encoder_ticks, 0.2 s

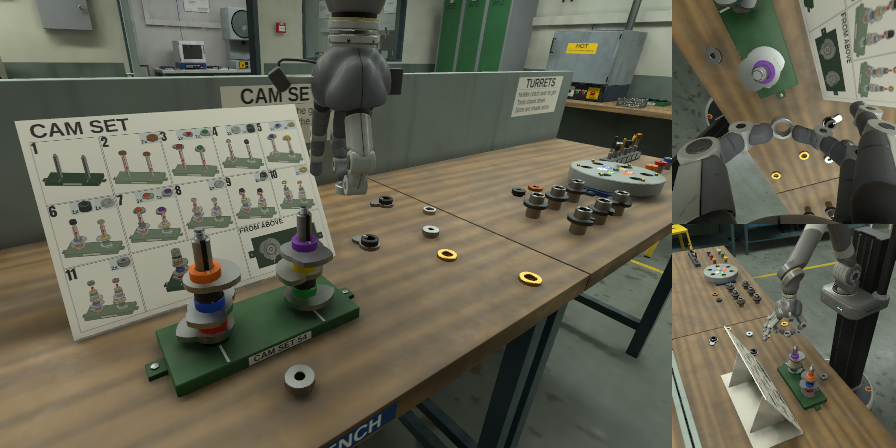R joints 0 21 23 103 -29 67 40, 556 162 191, 2 -1 -100, 85 -53 2, 22, tips 0 -26 158, 30 95 176, 0 20 160, -30 95 176. Torso joints 769. Camera 206 516 362, 65 -63 -43, -68 -73 3
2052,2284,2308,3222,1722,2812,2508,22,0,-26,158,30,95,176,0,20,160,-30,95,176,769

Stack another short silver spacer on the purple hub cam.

2005,2292,2315,3151,1698,2893,2523,8,0,-22,156,30,94,177,0,14,157,-30,94,176,769
